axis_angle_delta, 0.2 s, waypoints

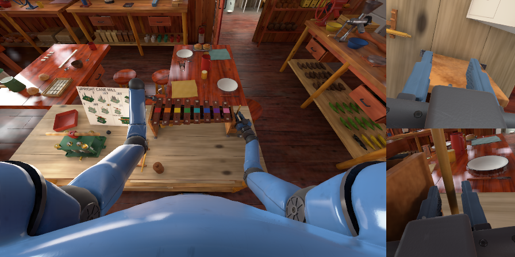R 692 -318 941, 97 25 0, 25 -97 0, 30. L 637 342 1021, -1 24 -97, 100 6 0, 48. Base. Head 0 57. Camera 100 0 1674, 54 0 -84, 0 -100 0

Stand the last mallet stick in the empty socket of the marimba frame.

right position: -0.1 0.0 0.0; rotation: -0.08 0.98 -0.20 0.1
left position: 0.0 -0.1 0.0; rotation: 0.17 0.35 -0.92 0.4
base: 0.0 0.0 0.0
